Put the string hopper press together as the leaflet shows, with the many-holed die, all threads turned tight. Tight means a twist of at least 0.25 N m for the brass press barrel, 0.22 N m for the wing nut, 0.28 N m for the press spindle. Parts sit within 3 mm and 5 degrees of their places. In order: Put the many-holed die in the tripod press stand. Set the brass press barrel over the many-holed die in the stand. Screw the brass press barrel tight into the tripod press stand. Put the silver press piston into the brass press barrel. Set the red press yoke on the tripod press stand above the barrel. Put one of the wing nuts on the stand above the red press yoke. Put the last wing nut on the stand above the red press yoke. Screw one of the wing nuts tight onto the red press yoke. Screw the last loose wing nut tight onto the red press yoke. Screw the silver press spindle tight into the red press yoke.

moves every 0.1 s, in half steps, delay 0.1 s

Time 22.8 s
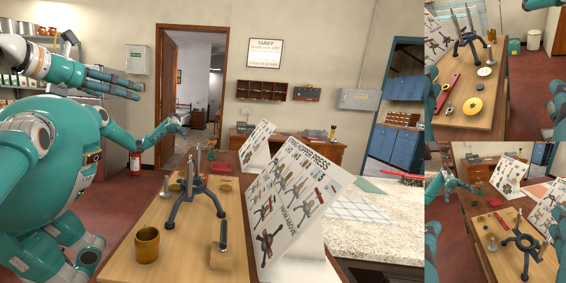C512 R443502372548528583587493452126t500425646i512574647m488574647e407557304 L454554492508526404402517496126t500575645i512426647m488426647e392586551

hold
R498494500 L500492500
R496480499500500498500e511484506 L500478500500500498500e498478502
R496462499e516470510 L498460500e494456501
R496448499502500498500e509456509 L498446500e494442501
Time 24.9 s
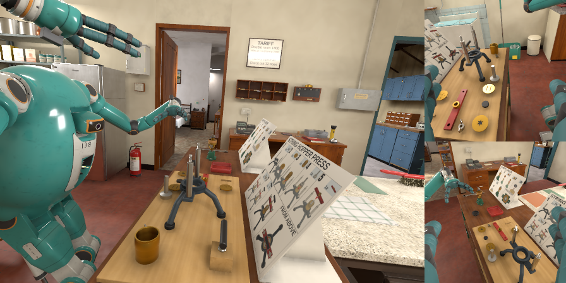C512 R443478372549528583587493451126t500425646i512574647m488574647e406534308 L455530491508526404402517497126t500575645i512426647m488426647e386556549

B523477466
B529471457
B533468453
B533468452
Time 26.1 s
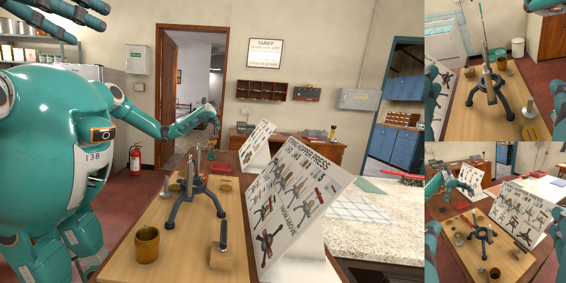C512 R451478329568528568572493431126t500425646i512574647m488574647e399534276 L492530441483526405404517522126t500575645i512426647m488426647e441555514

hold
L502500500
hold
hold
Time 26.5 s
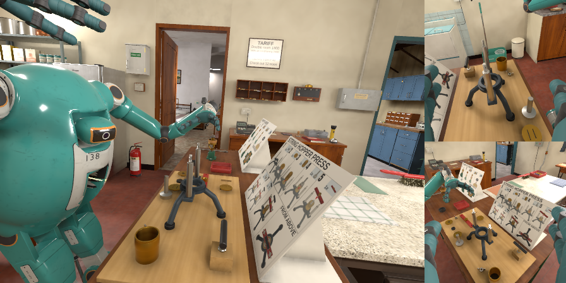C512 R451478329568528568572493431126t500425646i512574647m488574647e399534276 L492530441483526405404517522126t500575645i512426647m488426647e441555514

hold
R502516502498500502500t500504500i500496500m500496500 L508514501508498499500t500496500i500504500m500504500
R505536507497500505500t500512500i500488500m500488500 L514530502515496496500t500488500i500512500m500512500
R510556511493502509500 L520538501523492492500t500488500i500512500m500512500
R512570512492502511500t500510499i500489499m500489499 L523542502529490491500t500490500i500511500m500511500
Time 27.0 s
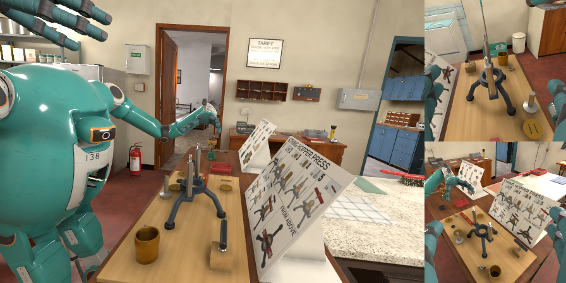C512 R452484329567531567572494431116t500433646i512566647m488566647e398538277 L495534441486534407404518521117t500568646i512434647m488434647e442554515

R512576512490502514500t500507499i500490499m500490499 L523542502531488491500t500493500i500511500m500511500
R514578514486502516500t500506500i500489500m500489500 L520538501531488489500t500494500i500511500m500511500
R514576514485502519500t500506500i500488500m500488500 L518534501531488489500t500494500i500511500m500511500
R512576514485504519500t500506500i500487500m500487500 L516534501531486489500t500494500i500511500m500511500
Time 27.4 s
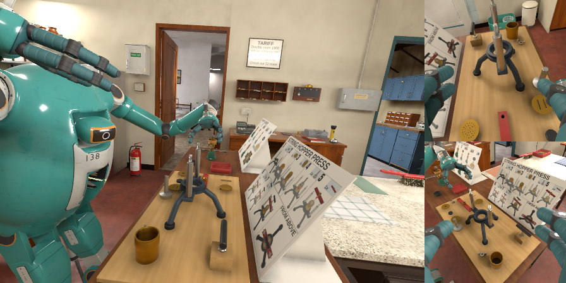C512 R455501332564544563572496430094t500442645i512553646m488553646e395544279 L500544442497555416404521517094t500558646i512447647m488447647e443550518

R512576514485504519500t500508500i500495500m500495500 L516534501531486489500t500493500i500511500m500511500
R514576514485504521500t500508500i500495500m500495500 L516532499531486489500t500492500i500504500m500504500
R514576514485504521500t500509500i500497500m500497500 L516532499530484487500t500491500i500505500m500505500
R514578514483504521500t500502500i500499500m500499500 L516532499530484487500t500491500
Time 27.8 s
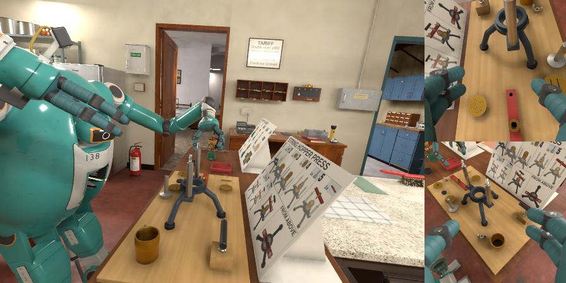C512 R458518335557560555570499429077t500451646i512544647m488544647e391546279 L504552442511572432404526512076t500550646i512457647m488457647e444546519

R512576514483504519500t500501500i500496500m500496500 L514532502528486487500t500502500i500502500m500502500
R512576514483506519500t500501500i500499500m500499500 L516532501528486485500t500499499i500505499m500505499
R514576514485506519500t500504500i500499500m500499500 L516534499528484485500t500498500i500501500m500501500
R514576514484504517500t500501500i500499500m500499500 L516536499528484485500
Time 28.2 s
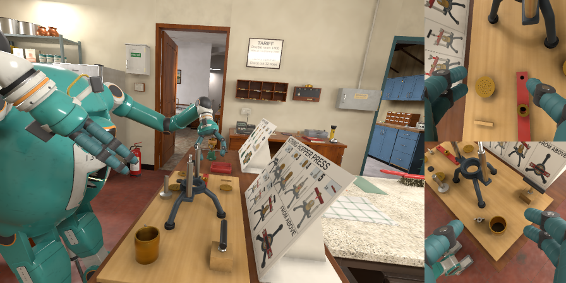C512 R461536338549575545568500426071t500453646i512542647m488542647e391544278 L508559443526583451406534507069t500546646i512461646m488461646e445544519

R512576514486504516500t500504500i500496500m500496500e515504506 L518538499528484483500t500500499e510506484
R512576514486506516500t500502500i500500501m500500501e518510509 L520538499526484484500t500497500i500502500m500502500e511510480
R514576514488504514500t500504500i500498500m500498500 L520544501526484484500i500500499m500500499e511510480
R514574514489504510500t500501500i500502500m500502500 L522546501526486484500i500502500m500502500e509512478
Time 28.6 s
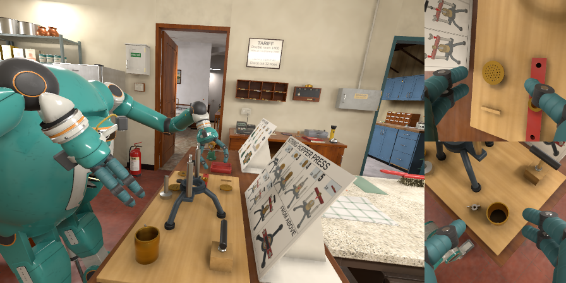C512 R463551341541584536565501424066t500456646i512540647m488540647e394545279 L512567443540587470410543504067t500544645i512460647m488460647e447545516

R512560510493504507500 L520544501520488487500t500499500i500499500m500499500
R507540507495502505500 L516532499515492490500
R503524504 L508520501507496495500
L502506502502498498500
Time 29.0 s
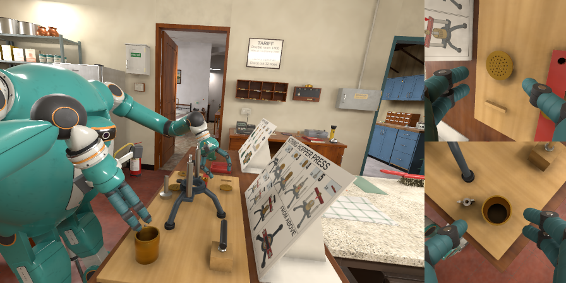C512 R465566343535589529564500423066t500458646i512541647m488541647e396549281 L517576443551585488414551503063t500541646i512461647m488461647e449548512

L500502500
hold
L502502500500500502500
L510508498505500517500
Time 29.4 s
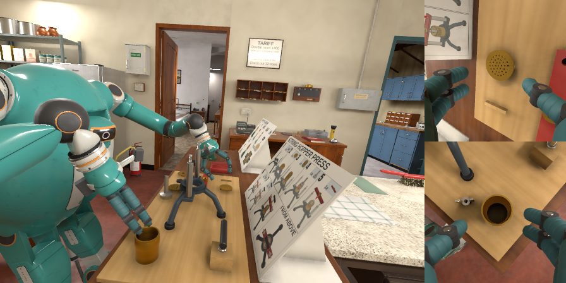C512 R465566343536589529564500423067t500458646i512541647m488541647e396549281 L517577443551585489415552503064t500541646i512461647m488461647e448548512

L520518497508500535500
L527524494509500545500
L529528493510500549500
L525530494509500545500e547478424
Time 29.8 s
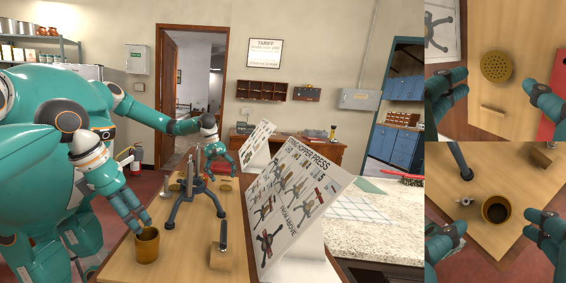C512 R465566343536589529564500423067t500458646i512541647m488541647e396549281 L521581442526596494404527506064t500541646i512460647m488460647e459542500

L519532495508500537500
L512532498506498523500
L508526499504498512500t500496500i500504500m500504500
L502522502501500504500t500493500i500506500m500506500
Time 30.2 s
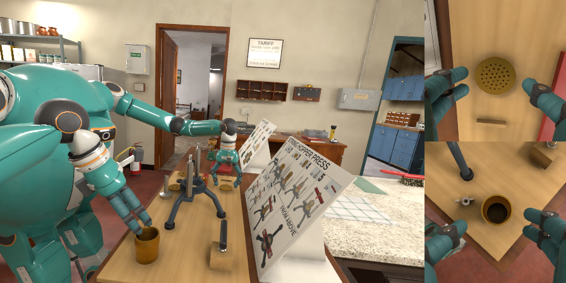C512 R465566343536589529564500423067t500458646i512541647m488541647e396549281 L524587441503600499400503506064t500541646i512460647m488460647e464539489

L500514500t500496500i500503500m500503500
L500508502t500497500i500503500m500503500
Lt500495500i500505500m500505500
hold
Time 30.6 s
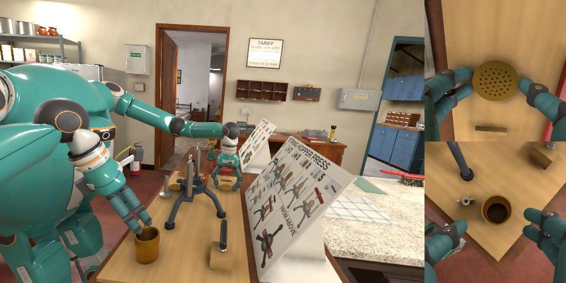C512 R465566343536589529564500423067t500458646i512541647m488541647e396549281 L524590442501600500400501506055t500536646i512465647m488465647e464540488

Lt500495500i500505500m500505500
Lt500498500i500501500m500501500
Lt500494499i500503499m500502499
Lt500491498i500505499m500504499
hold
Lt500491498i500505499m500505499
L502498500i500506499
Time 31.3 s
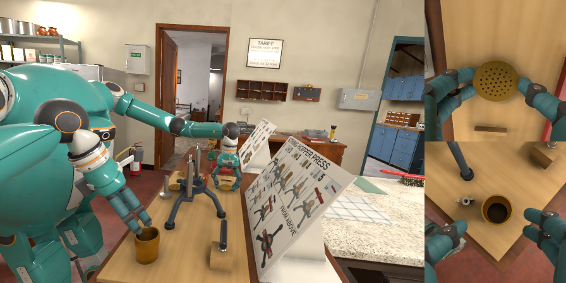C512 R465566343536589529564500423067t500458646i512541647m488541647e396549281 L524590442501600500400501506048t500534645i512469646m488470646e464540488

L503486495500498498500
L516454475500492498500t500492499
L525424454500484500500
L516416433500478500500
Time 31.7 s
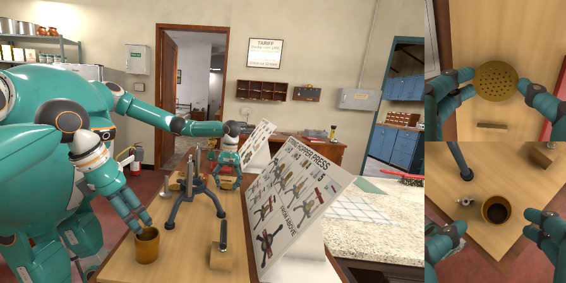C512 R465566343536589529564500423067t500458646i512541647m488541647e396549281 L525586439502600500400502504047t500534645i512469646m488470646e465538486

L498424421500474500500
L481434416500470500500e516460447
L468440414500468500500e514452457
L458448414500468502500e513448466
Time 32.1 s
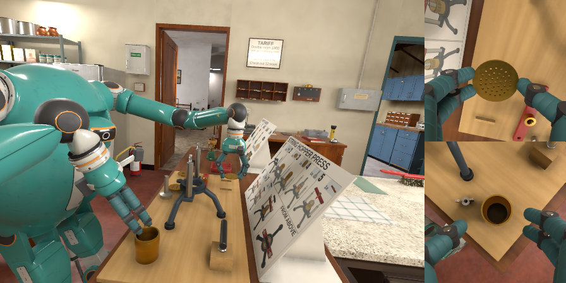C512 R465566343536589529564500423067t500458646i512541647m488541647e396549281 L524568421502600500402502481047t500534645i512469646m488470646e471524471

L448456415498468502500e509450468
L439462419498468502500e506452473
L431464422500468500500e504452475
L417480434500472502500e504466485
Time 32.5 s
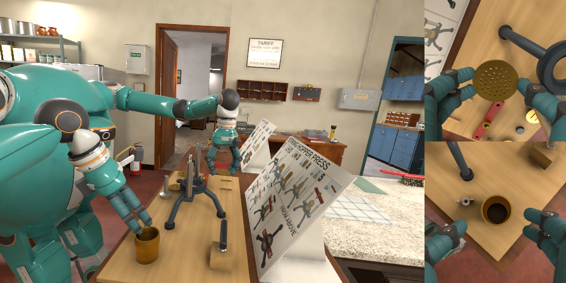C512 R465566343536589529564500423067t500458646i512541647m488541647e396549281 L512558402501600500409501458047t500534645i512469646m488470646e472514465

L411488449498476502500e501478496
L424498478498482500500e500494510
L443506501500488502500e501500522
L471508507e501500518
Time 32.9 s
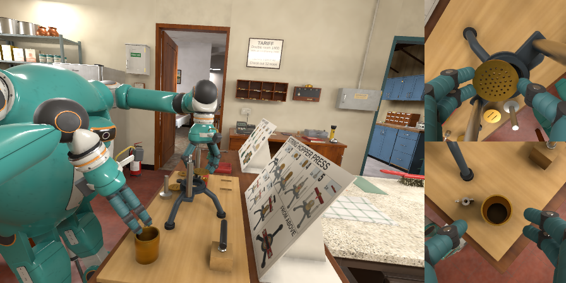C512 R465566343536589529564500423067t500458646i512541647m488541647e396549281 L494556394502600501417502444047t500534645i512469646m488470646e473511466

L492502503
hold
hold
L500512500
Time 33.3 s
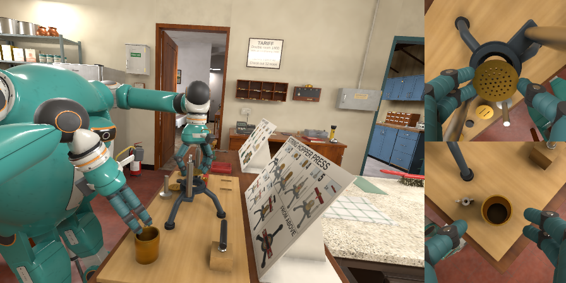C512 R465566343536589529564500423067t500458646i512541647m488541647e396549281 L492557395501600501418501443047t500534645i512469646m488470646e473511467

L500524500
L498528502
L498524502
L500516500
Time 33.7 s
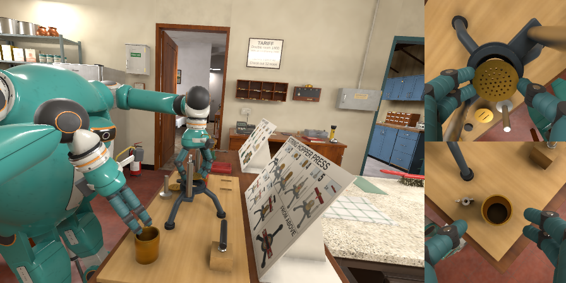C512 R465566343536589529564500423067t500458646i512541647m488541647e396549281 L492562395500600501418501443047t500534645i512469646m488470646e473514468

L500510500
L500506500
hold
hold
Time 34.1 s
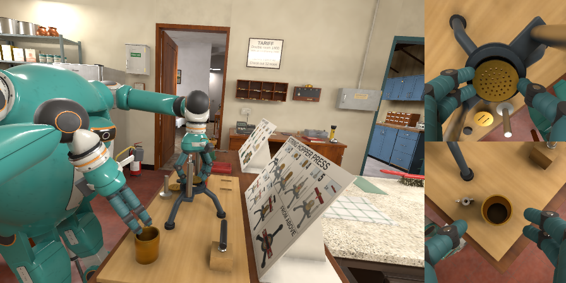C512 R465566343536589529564500423067t500458646i512541647m488541647e396549281 L492563395501600501418501443047t500534645i512469646m488470646e473514468

R509516507 L502502500t500488498i500509499m500508499
R518532513 L502504500t500491498i500507499m500506499
R523542515 Lt500497500i500502500m500502500
R520544513t500504500i500496500m500496500 Lt500501500i500499500m500499500
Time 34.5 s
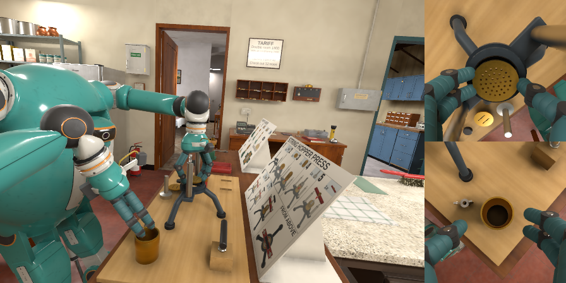C512 R468571345536589529564500423067t500458646i512541647m488541647e397552283 L492563395501600501418501443047t500534645i512469646m488470646e473514468

R511544508t500512500i500488500m500488500 L500500500t500502500i500497500m500497500
R505540503t500512500i500488500m500488500 L500496500t500503500i500496500m500496500
R502528502t500504500i500497500m500497500 L500484502t500503500i500496500m500496500
R502518502t500504499i500498499m500497499 L500472500t500502500i500497500m500495500
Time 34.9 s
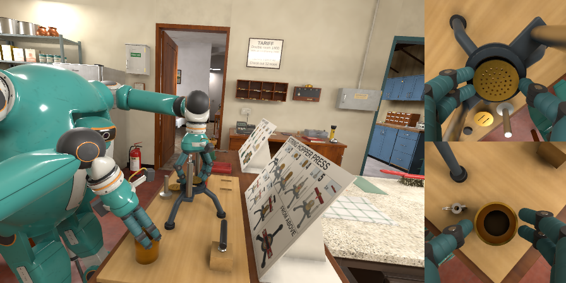C512 R470580347536589529564500423049t500466646i512532647m488533647e396555285 L492563395501600501418501443053t500536645i512466646m488468646e473513468

R500514500t500509498i500495499m500494499 L502480500i500498500
Rt500513497i500490498m500489498
Li500499500
Rt500513497i500490498m500489498
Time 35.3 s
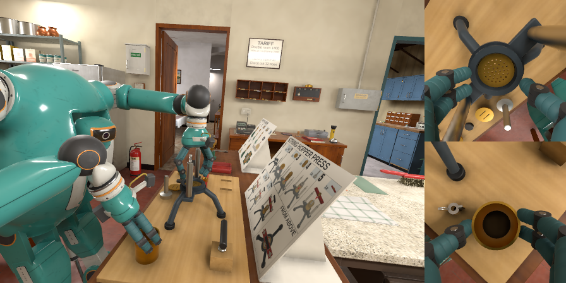C512 R470581347536589529564500423048t500467645i512532646m488533646e395556285 L492559395501600501418501443057t500538645i512464646m488464646e473512467

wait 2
R500494498 L500494500
R496482501 L506484501496502501500t500496500i500504500m500504500
R484446513500494500500e524484496 L541468514485508504500t500495500i500505500m500505500
R472410529498486500500e546470497 L575456529473516508500t500495500
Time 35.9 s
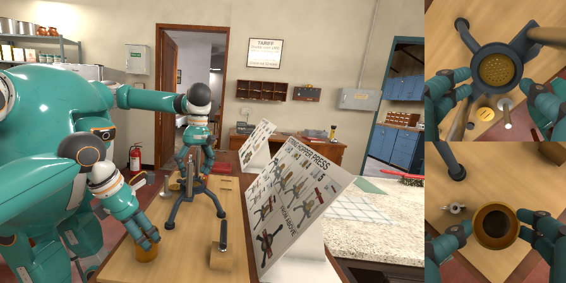C512 R469579347535589529564500423048t500467645i512532646m488533646e396555285 L494557395500600498417499445054t500536646i512465646m488465646e473511468

R474394543498482502500 L586464543465522510500t500495500i500505500m500505500
R483394549498480502500 L579480550460524506500t500495500i500504500m500504500
R493402558498478502500e596426507 L562506559460524506500t500497499i500502500m500502500
R502406566498476502500e602418518 L545522564460522504500t500498500i500502500m500502500
